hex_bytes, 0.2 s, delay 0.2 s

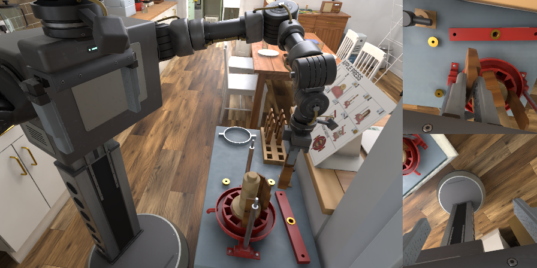R -139 186 279, 0 100 0, -53 0 -85, 110. L 289 494 540, 0 100 0, -22 0 -97, 11. Base. Camera 1502, 1 60 80, 100 -1 0

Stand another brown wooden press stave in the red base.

80080080080080080000062F9C88807EF807537FFF800800800
